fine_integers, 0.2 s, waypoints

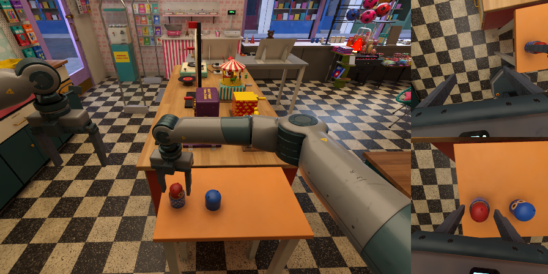R 601 106 71, 0 0 -100, -15 -99 0, 80. L 576 376 230, 0 0 -100, 0 -100 0, 128. Base. Camera 144 3 628, 82 0 -58, 0 -100 0
60078,10640,7101,31296,-2362,59,7983,57559,37578,22962,31405,9,-42,12800,0,0,0

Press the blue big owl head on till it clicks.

59989,9887,10569,31295,-2372,12,7983,57536,37581,22983,31415,10,-24,12800,18,0,0
